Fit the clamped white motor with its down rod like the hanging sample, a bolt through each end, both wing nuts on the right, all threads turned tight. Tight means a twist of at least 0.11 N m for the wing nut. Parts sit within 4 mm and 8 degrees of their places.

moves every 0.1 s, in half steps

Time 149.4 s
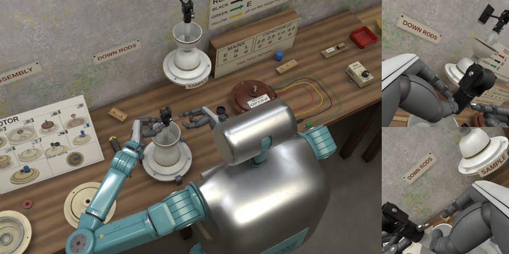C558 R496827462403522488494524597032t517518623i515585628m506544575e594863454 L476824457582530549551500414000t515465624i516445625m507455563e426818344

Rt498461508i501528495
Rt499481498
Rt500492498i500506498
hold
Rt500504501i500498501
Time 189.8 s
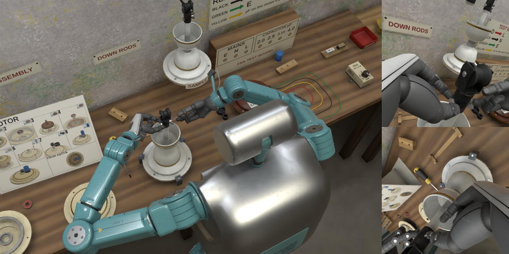C558 R494825465410497457491599512011t515529624i515565625m506544574e601838483 L476824457579551533539500408004t515469625i516444626m506457574e424815350

Lt501492498i501505498m500500498
Lm500500497
Lt501493498i501505498m500500497
Lm500500497
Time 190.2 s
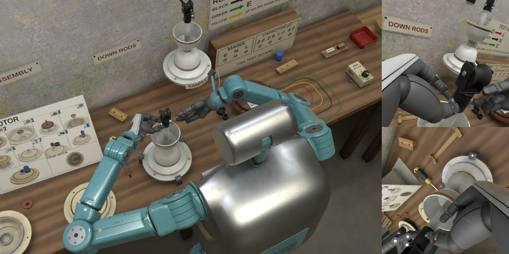C558 R494825465410497457491599512011t515529624i515565625m506544574e601838483 L476824457579551533539500408001t515466624i516444625m506457572e424815350

Lm500500497
Lm500500497
hold
Lt500495499m500500497
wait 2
Lm500499498
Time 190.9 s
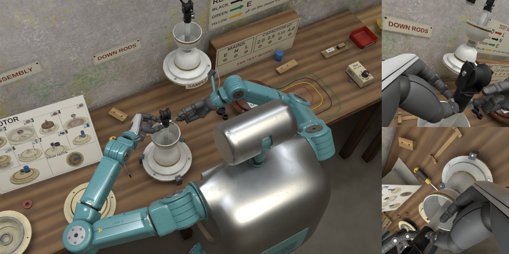C558 R494825465410497457491599512011t515529624i515565625m506544574e601838483 L476824457579551533539500408001t515466624i516444625m506456566e424815350

hold
L503500499
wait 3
L502500501t501490497i501509497
L504500502t502486496i502513495m500500499
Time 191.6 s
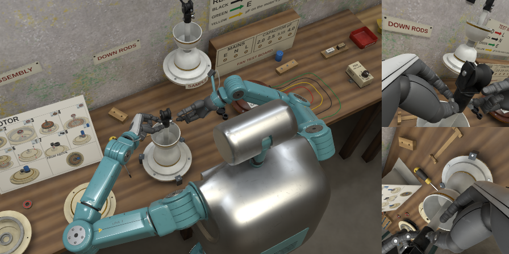C558 R494825465410497457491599512011t515529624i515565625m506544574e601838483 L476824456579551533539500408001t515466624i516444625m506455565e424815350

hold
Lm500500498
hold
hold
R501500498511502506500t500501500i500498500
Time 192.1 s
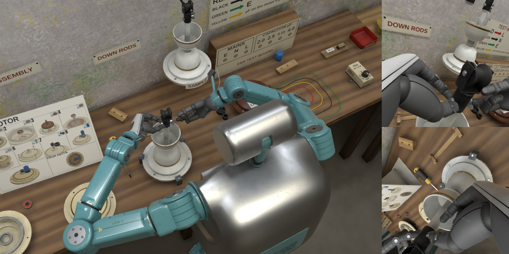C558 R494825465410497457491599512011t515529624i515565625m506544574e601838483 L477824457579551533539500408000t515465624i516445625m506455563e424815351

R501498498520502508500t500505499i500496499m500500499
R501498498524502510500t500503500i500499500m500500501
R498500499524502510500i500499500m500500501
R491502495514500507500t500504499i500496499m500500499
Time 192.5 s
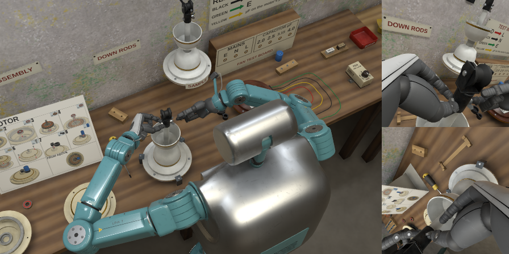C558 R494825465409498458485595528006t515532624i515563625m506544574e603838483 L477824457579551533539500408000t515465624i516445625m506455563e424815351

R482500491505500503500t500499500i500501500m500499500
R476498490t500503499i500497499m500500499
R476498490t500499501i500501501m500500501
R486500493t500501500i500499500
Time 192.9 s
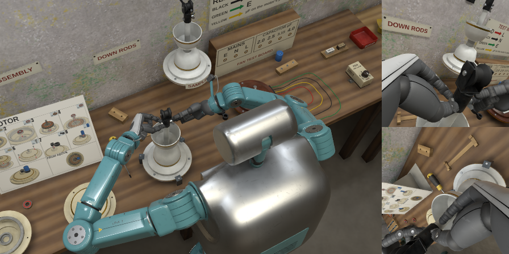C558 R489825463409498458484594530004t515533624i516561625m506543574e599839482 L476824457579551533539500408000t515465624i516444625m506455563e424815351

Rt501504499i501497499m500500498 Lt502485495i503515494
Rt501500500i500500501m500500501 Lt501487496i502513495
Rt500499500m500500501
Ri499502501m500500501
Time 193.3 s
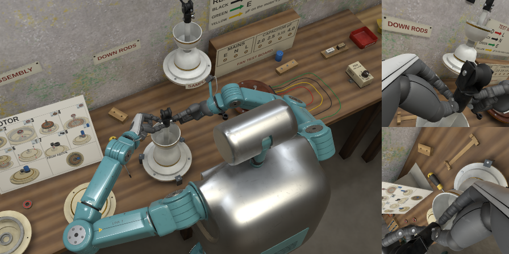C558 R489825462409498458484594530005t515532624i516561626m506543574e598839482 L477824457579551533539500408000t515465624i516444625m506455563e424815351

Re503490506
Re510478516
Re512470520
R499500502495500497500
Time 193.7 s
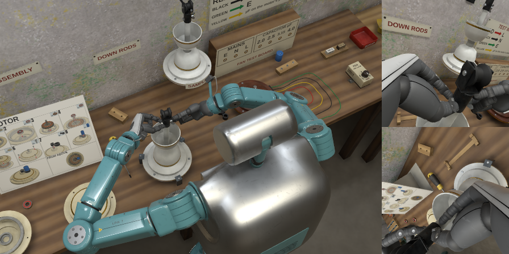C558 R489825462409497458484594530006t515531624i515561626m506543574e599836485 L477824457579551533539500408000t515465624i516444625m506455563e424815351

R500500500480500492500t500501501
R500500500469498486500
R500498500465498484500t501502500
R500500500465498484500
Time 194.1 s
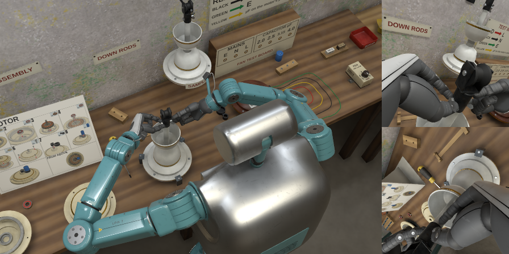C558 R489825462409497458492599511006t514531625i515561626m506543574e598834486 L476824457579551533539500408000t515465624i516444625m506455563e424815351

R500500500465500484500
R500500500465500484500
R499500502465498484500
R499500502465498484500t502503499 Lt502485494i503517493
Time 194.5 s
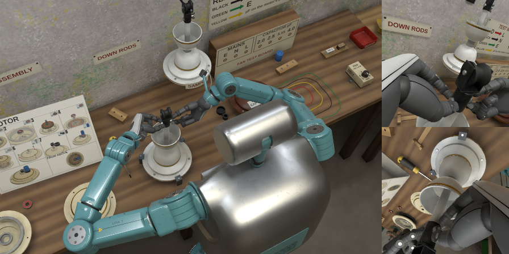C558 R489825462409497458503599486006t514531625i515561626m506543574e595834485 L476824457579551533539500408000t516465624i516444625m506455563e424815351

R500500500466498482500t503503499e493482510 Lt502481493i504520491
R498500499466498482500e510450528 Lt502479491i504523489
R499502502465500484500e516436533 Lt502476490i505526487
R500502504465500484500t504502500e511452522 Lt502479491i505523489
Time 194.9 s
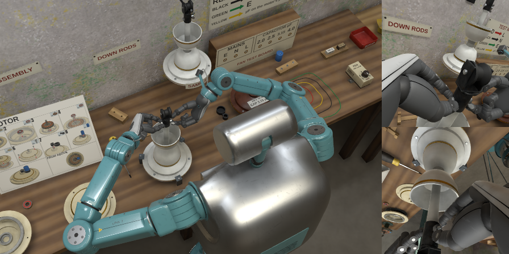C558 R489825462409497458515591462005t514533624i515562626m506543574e596826490 L476824457579551533539500408000t516464624i517444625m506455563e424815351

R501502503465500484500e501470512 Lt502477490i505526487
R499502502465500484500e496478507 Lt503474488i506529485
R501502503466500482500e495482506 Lt502473488i506530484
R501502503466498482500e493486505
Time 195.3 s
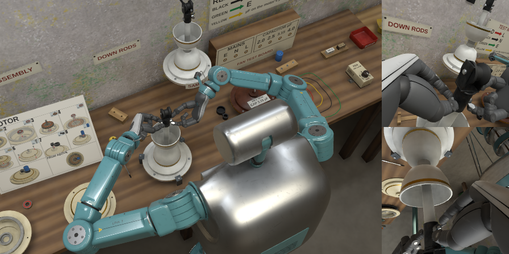C558 R489825462409497459525577441005t514533624i515562626m506544574e596821492 L476824457579551533539500408000t516463623i516444625m506455563e424815351

R499502502464498483500t504501500e491488504
R499502502471500487500t505501500
R499502502486500493500i500498499
R500502500 L503500499
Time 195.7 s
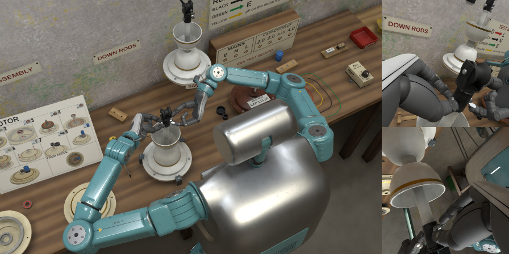C558 R489825462409498458531562428005t514533624i515562626m506544574e594819492 L476824457579551533539500408000t516464624i516444625m506455563e424815351

hold
Rt506501500
hold
R502502501509500505500
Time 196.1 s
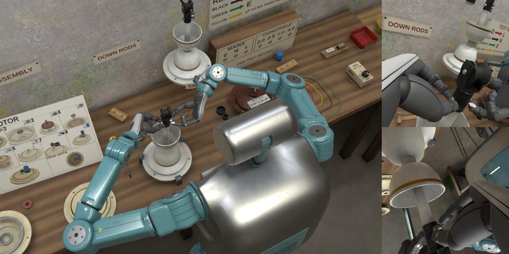C558 R489825462409498458531562428005t514532624i515562625m506543574e594819492 L476824457579551533539500408000t516464624i516444625m506455563e424815351

R502502501520500510500e511486506
R501502503528500512500i500498500
R501502503528502512500
R504502502526502511500
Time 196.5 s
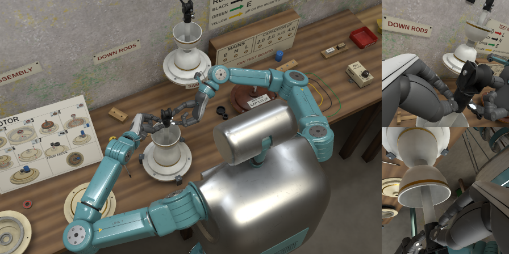C558 R489825463409497459525577441005t518532625i516560625m506543574e597816493 L477824457579551533539500408000t515464624i516445625m506455563e424815351

R506500501524500510500t503500499i500503500 Lt502478491i504525488
R519500507514500507500t500497499i499505500 Lt502486495i503518492m500499499
R529500513505500503500t498496499 Lt501489496i502514494
R526500511t496496500i500503500
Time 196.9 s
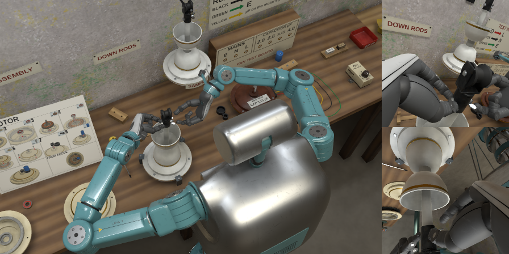C558 R493825464409498459521583448009t519529624i515564625m506543574e602815494 L477824457579551533539500408000t515465624i516445625m506454562e424815351

hold
Rt497499501i500501500
hold
hold
Lt501493498i501507497
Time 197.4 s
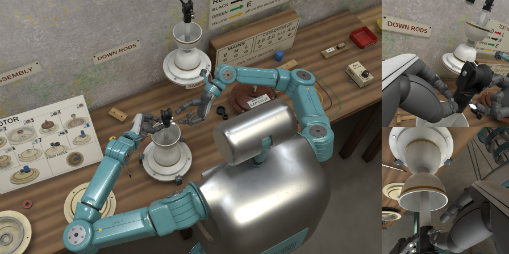C558 R494825465409498458521583448011t515528625i515565625m506543574e603815494 L477824457579551533539500408000t515465624i516445625m506454562e424815351

Lt500499500i500501500
Lt500501500i500499500
Lt500502500i500499500
Lt500502500i500499500
Lt500503500i500498500
Lt500506500i499493500m500502503
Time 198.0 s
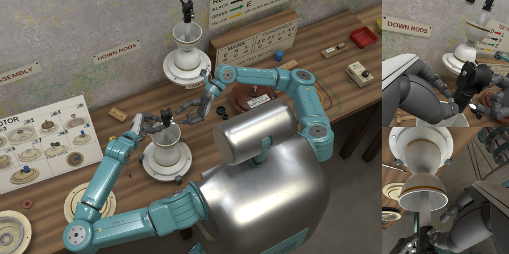C558 R494825465409498458521583448011t515528625i515565625m506543574e603815494 L477824457579551533539500408004t514468624i516442625m506454562e424815351

Li499492500m500501504
Lt501502500i499494500m500500506
Lm500500504
Lm500502505
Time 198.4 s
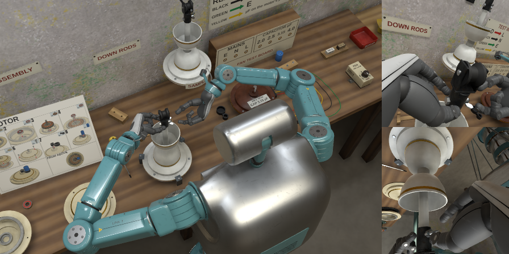C558 R494825465409498458521583448011t515528625i515565625m506543574e603815494 L477824457579551533539500408012t515472624i515434625m506455568e424815351

Lm500502505
Li500501500
hold
L496500500m500499502
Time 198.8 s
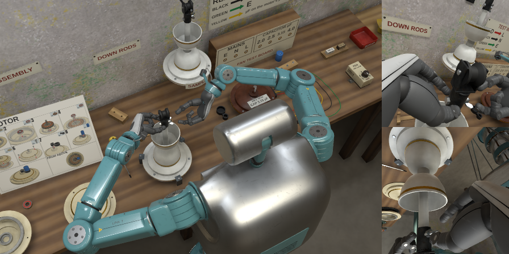C558 R494825465409498458521583448011t515528625i515565625m506543574e603815494 L477824457579551533539500408011t515472624i515434625m507458572e424815351

L490500497
L487498495
L485498494
L487500495
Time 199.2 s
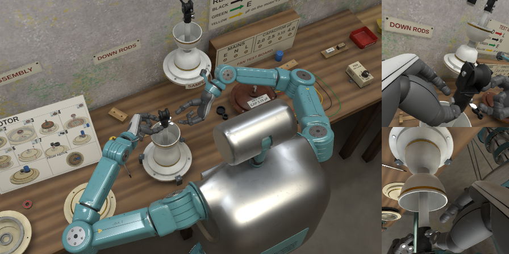C558 R494825465409498458521583448011t515528625i515565625m506543574e603815494 L474824456580551533539500408011t515472624i515435625m507457574e424814349

hold
hold
hold
L496500500500504500500
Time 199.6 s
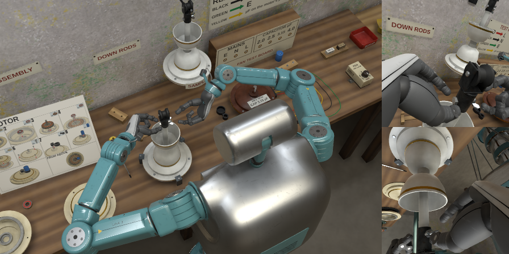C558 R494825465409498458521583448011t515528625i515565625m506543574e603815494 L473824456579551533539500408011t515472624i515435625m507457574e424813348

L493500501497508501500
L495500502496508500500
L501500503496506498500
L507502504498504499500
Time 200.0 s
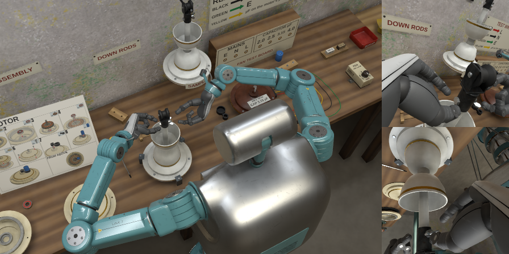C558 R494825465409498458521583448011t515528625i515565625m506543574e603815494 L473824456581551528534498406011t515472624i515435625m507457574e424814350

L511502506
L510500503
L508500502
hold
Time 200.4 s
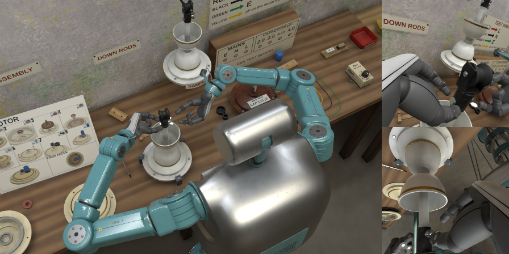C558 R494825465409498458521583448011t515528625i515565625m506543574e603815494 L475824456581551527533497406011t515472624i515435625m507457574e424816352

hold
hold
Lt500496500i500504500
hold
Li500505500
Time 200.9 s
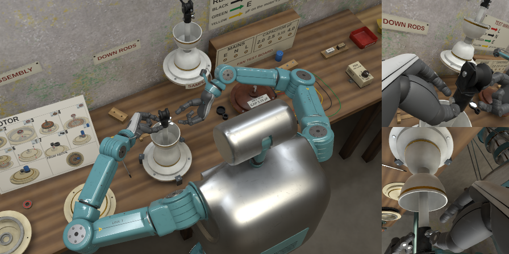C558 R494825465409498458521583448011t515528625i515565625m506543574e603815494 L475824456581551527533497406007t515469624i515437625m507457574e424816352

Lt500497500i501505500
Lt500497500i501505500
Li501505500
Lt499497500i500505500
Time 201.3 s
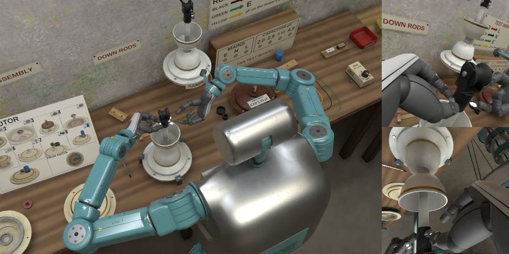C558 R494825465409498458521583448011t515528625i515565625m506543574e603815494 L475824456581551527533497406002t516467624i516442626m507457574e424816352

Lt500499500i500502499
Lt501493498i501507497m500500499
Lt501488496i502511495m500500497
Lt501486495i502513495
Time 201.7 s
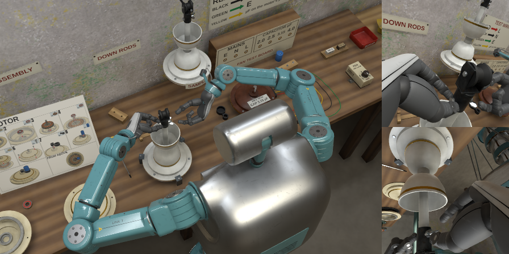C558 R494825465409498458521583448011t515528625i515565625m506543574e603815494 L475824456581551527533497406000t516466624i516444625m507457573e424816352

Li502513495m500500497
Lm500500497
Lm500500497
Lm500500497
hold
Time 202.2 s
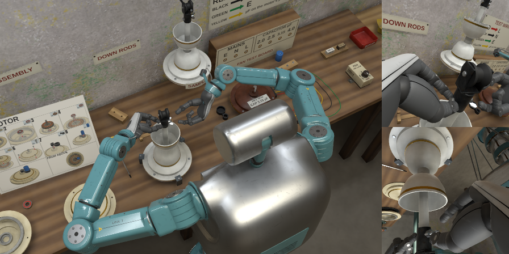C558 R494825465409498458521583448011t515528625i515565625m506543574e603815494 L475824456581551527533497406000t515465624i516444625m507456568e424816352

Lm500500497
hold
hold
L502500501t502479492i504521491m500499498
L504500502t504471487i506528485
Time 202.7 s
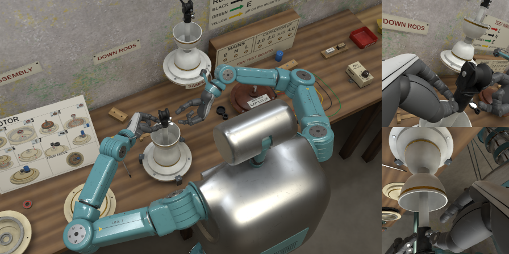C558 R494825465409498458521583448011t515528625i515565625m506543574e603815494 L475824457581551527533497406000t515465624i516445625m507456564e424816352

Li506529485m500499498
Lt504471487
Lt504471486
hold
hold
